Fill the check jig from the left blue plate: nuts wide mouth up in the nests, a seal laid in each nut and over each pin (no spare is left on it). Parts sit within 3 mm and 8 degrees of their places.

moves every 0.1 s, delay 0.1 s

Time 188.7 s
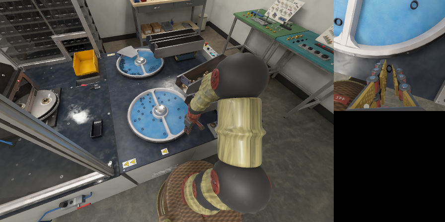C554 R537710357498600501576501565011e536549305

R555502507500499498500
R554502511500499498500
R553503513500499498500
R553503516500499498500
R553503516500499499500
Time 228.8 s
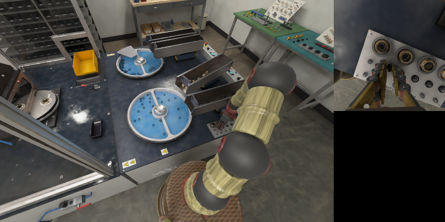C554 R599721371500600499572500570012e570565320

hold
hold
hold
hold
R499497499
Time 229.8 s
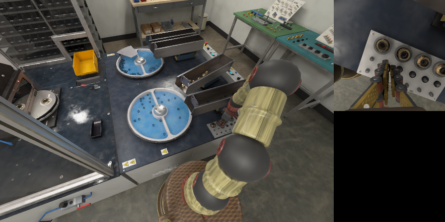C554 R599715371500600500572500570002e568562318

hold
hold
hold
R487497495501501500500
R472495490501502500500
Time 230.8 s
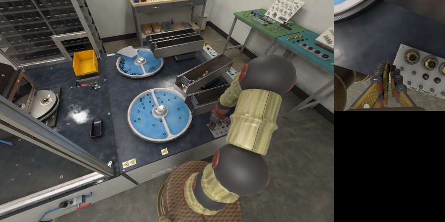C554 R575711364501600500576499565002e556554312

R452494484500503501500
R451494484500503501500
R451494483500504501500
R451494484500504502500
R451494486499503502500
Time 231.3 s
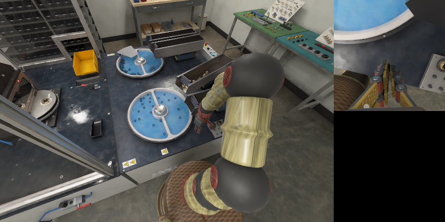C554 R549709356502600501580498560002e543549305

R451495495499504501500
R452497507500504501500
R458500522500504502500
R465502534500503502500
R471505540500503502500
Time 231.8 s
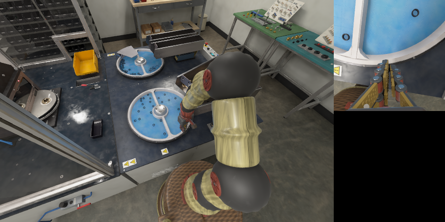C554 R524708361501600500584499555002e531548305

R476509539500503502500
R487516525500502501500
R496522509
R500518500
R501510500502500501521
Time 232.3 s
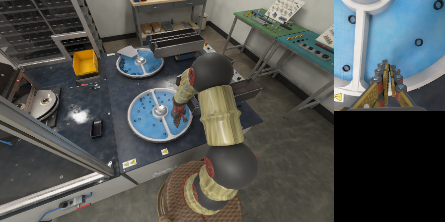C554 R515717373501600499586500552002e526557318

R501504500
R501501499500500500500
hold
hold
hold
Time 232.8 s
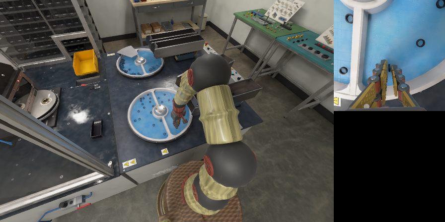C554 R515719373500600500586500552013e525559320

hold
hold
hold
R497498498
R494497496
R494497495
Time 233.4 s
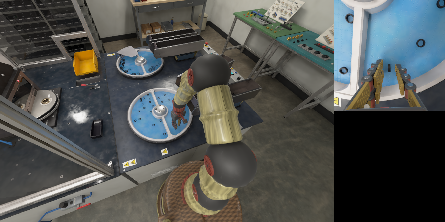C554 R515718373500600500586500552027e525559320

R494498495
R494499495
R495499496
R498499497
hold
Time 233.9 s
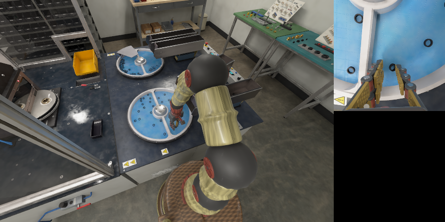C554 R511718371500600500586500552027e523558319

hold
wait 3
R501499500
R502499500
hold
R501498499
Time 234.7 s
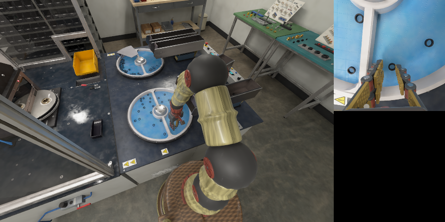C554 R511718371500600500586500552027e523558319

hold
hold
R503499501
R506499502
hold
R502498500
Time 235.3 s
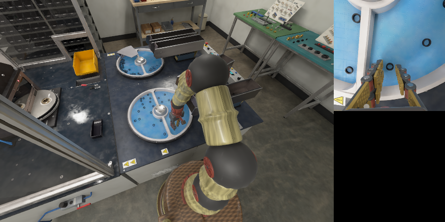C554 R513718372500600500586500552027e524558319

hold
hold
R501505500
R501510500500500500485
R501507499
hold
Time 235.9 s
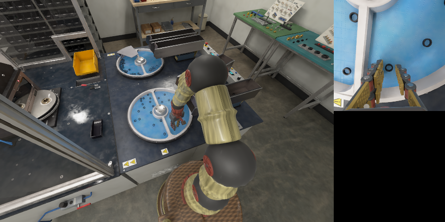C554 R513721372500600500586500552027e524560321

hold
hold
hold
R500497500
R500486499
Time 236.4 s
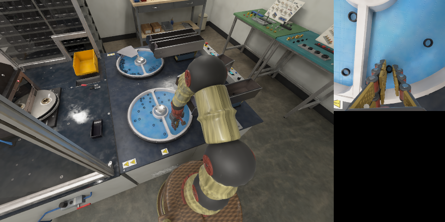C554 R513721372500600500586500552013e524560321

R501475497
R504473491
R505479486
R504488491
hold
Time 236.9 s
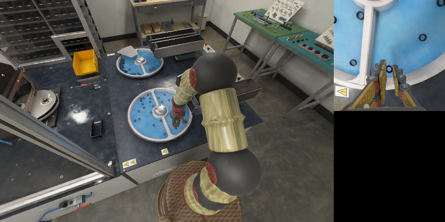C554 R514711369500600500586500552013e525553313

hold
hold
R511497488500499500500
R523496477500498500500
R535496471500498500500
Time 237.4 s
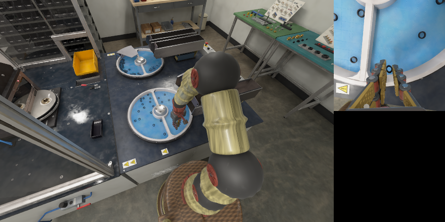C554 R516711366500600500585500552013e527552311

R543497472500497500500
R549500480500496500500
R553501490500496500500
R554503501499495499500
R553504509499495499500
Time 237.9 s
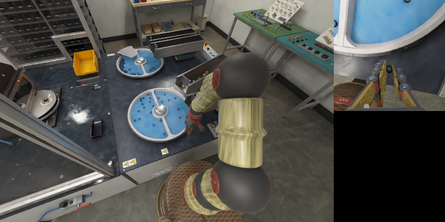C554 R539710355499600501582501558013e538549305

R553504513500496499500
R553504515500497498500
R553504514500496498500
R552504514500496498500
R552504514500496499500
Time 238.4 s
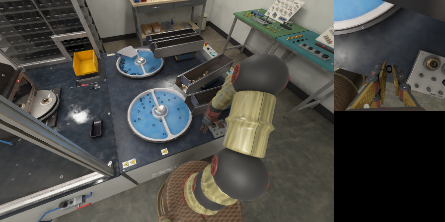C554 R567713361499600500577501564013e552553311

R552504515500496499500
R551504515501497498500
R546506513501497498500
R528510507
R510514502
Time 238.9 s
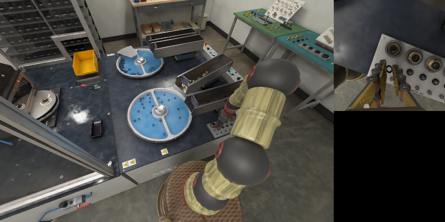C554 R594716369499600500573501569013e567561317

R501509500
R499502500
hold
hold
hold
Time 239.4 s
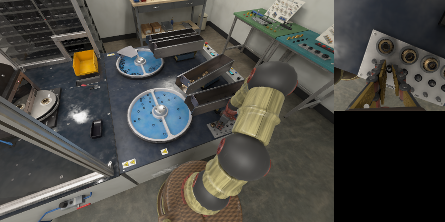C554 R597721370500600500572500569013e569564319

hold
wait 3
R498501499
R498503499
R499505498
R500506498500500500509
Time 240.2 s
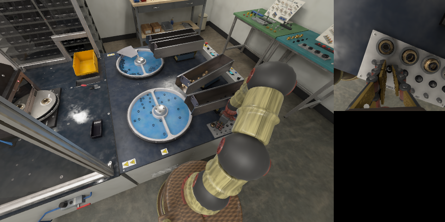C554 R597722370500600500572500569013e569564320

hold
R499503498
hold
hold
hold
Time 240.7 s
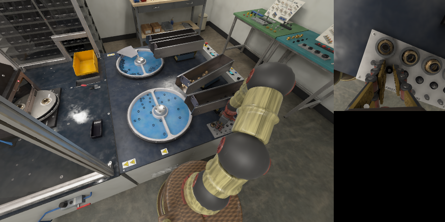C554 R597723370500600500572500569018e570565321

hold
hold
hold
R499484499
R495471498500500500505
R480468493
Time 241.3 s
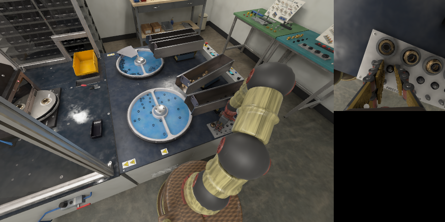C554 R597722369500600500572500569022e569564319

R464474488500501500500
R454481486500502500500
R450488485499502500500
R450491485499502501500
R450491485500502501500
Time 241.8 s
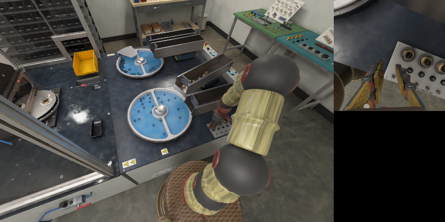C554 R578710365501600500574499568027e556553311

R449491485500502501500
R448492486500503501500
R447492491
R447492498500502501500
R449494508500503502500
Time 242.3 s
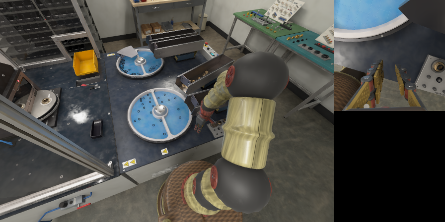C554 R550706359501600500576499564027e542547303

R452496518500503502500
R458498529499503501500
R464500537499503501500
R471502544500503502500
R477503548501502502500
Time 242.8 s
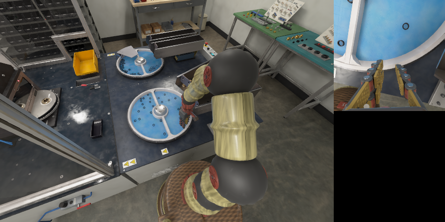C554 R526704370502600499580499560027e531550310

R482504549501502501500
R485503550501502501500
R485504551501502501500
R485504551501502501500
R485504551501502500500
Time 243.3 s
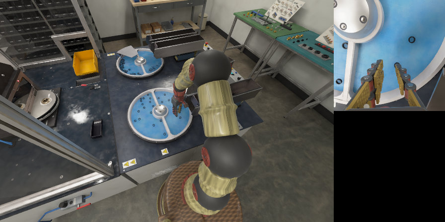C554 R516707397501600499582500557027e526560327

R485503551501502500500
R485504550501502501500
R485504550502503501500
R485504549502503500500
R485505546501502500500
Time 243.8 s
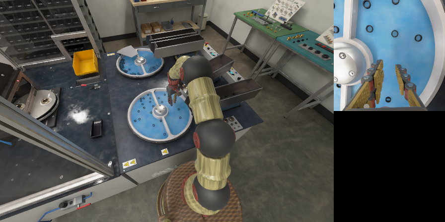C554 R507710425500600499585501553027e522575343

R490512532
R495517517
R499511505
hold
hold
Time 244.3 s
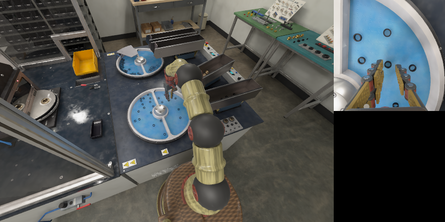C554 R503716439500600499586500552027e519589352

hold
hold
hold
R501499499
R501499499
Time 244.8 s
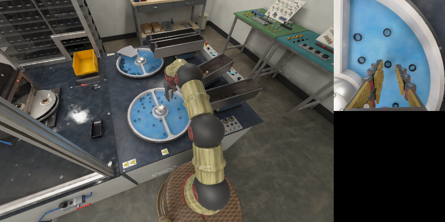C554 R503716439500600499586500552027e519589353

hold
hold
R498503500
R496509501
R497511500
R499508499
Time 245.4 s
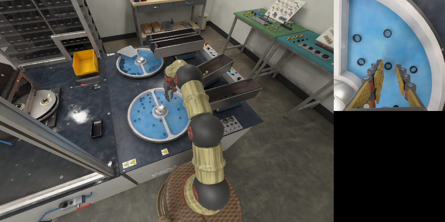C554 R502719440500600499586500552027e519591354

R500503499
hold
hold
R501499499501500500486
hold
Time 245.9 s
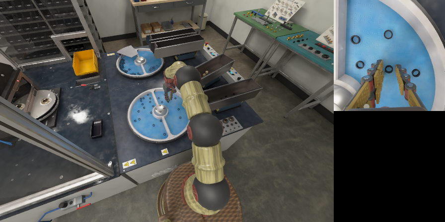C554 R502721440500600500586500552027e518592354

hold
hold
hold
hold
hold
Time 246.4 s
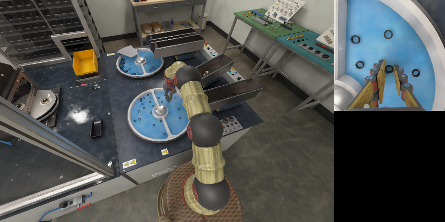C554 R502721440500600500586500552015e519592354

hold
R500499499500500500497
hold
R500499499500500500509
hold
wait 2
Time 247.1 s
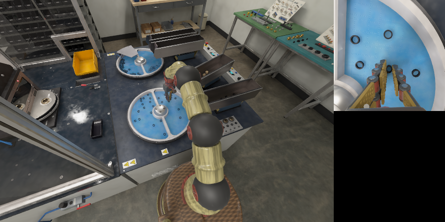C554 R502721440500600500586500552012e518592354

R501496499500500500497
R501487499
R500476499500500500509
R500473498
R500477498
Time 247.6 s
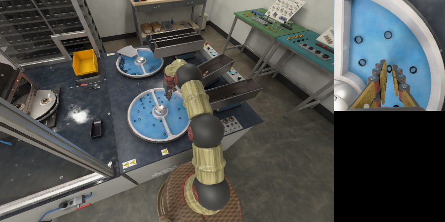C554 R502715440500600500586500552011e519589352

R501487499
R501495499
hold
R500498499
hold
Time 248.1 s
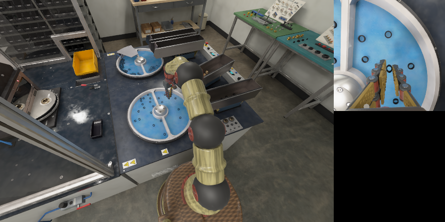C554 R502711440500600500586500552013e519586351

hold
hold
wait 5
R505497485
R510497470
R513496458500499500500
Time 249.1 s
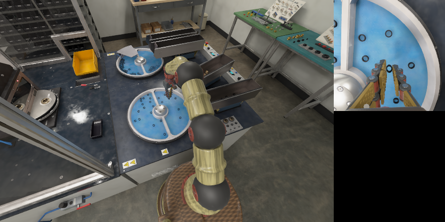C554 R503711437500600500586500552013e520584349

R515497451500498500500
R516498449500498500500
R516498449
R516498449499499500500
R516498449499498500500
